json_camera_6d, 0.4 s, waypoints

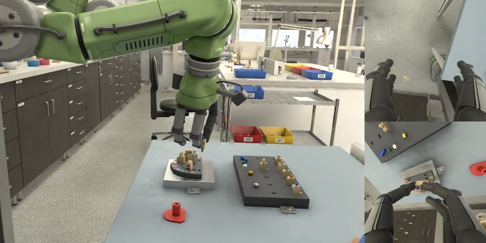R 21 38 697, -10 85 52, -43 44 -79, 10, tips 18 -25 146, 18 1 140, -18 8 146, -18 -99 132. L 46 -120 1099, -2 97 24, 9 24 -97, 126, tips 18 74 147, 18 -74 147, -18 -74 147, -18 74 147. Base. Camera 298, 2 -97 -24
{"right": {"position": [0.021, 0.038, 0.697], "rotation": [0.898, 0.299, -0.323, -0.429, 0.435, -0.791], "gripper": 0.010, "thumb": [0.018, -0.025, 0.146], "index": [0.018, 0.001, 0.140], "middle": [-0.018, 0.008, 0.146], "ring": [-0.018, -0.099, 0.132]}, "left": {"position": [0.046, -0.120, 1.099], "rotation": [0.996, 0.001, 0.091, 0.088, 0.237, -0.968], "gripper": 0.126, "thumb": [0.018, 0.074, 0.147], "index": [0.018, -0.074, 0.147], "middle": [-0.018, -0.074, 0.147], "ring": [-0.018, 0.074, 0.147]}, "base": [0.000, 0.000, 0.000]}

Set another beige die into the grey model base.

{"right": {"position": [0.008, 0.060, 0.703], "rotation": [0.958, 0.256, -0.128, -0.237, 0.458, -0.857], "gripper": 0.000, "thumb": [0.018, -0.019, 0.144], "index": [0.018, -0.005, 0.137], "middle": [-0.018, 0.008, 0.146], "ring": [-0.018, -0.099, 0.132]}, "left": {"position": [0.046, -0.120, 1.099], "rotation": [0.996, 0.001, 0.091, 0.088, 0.237, -0.967], "gripper": 0.126, "thumb": [0.018, 0.074, 0.147], "index": [0.018, -0.074, 0.147], "middle": [-0.018, -0.074, 0.147], "ring": [-0.018, 0.074, 0.147]}, "base": [0.000, 0.000, 0.000]}
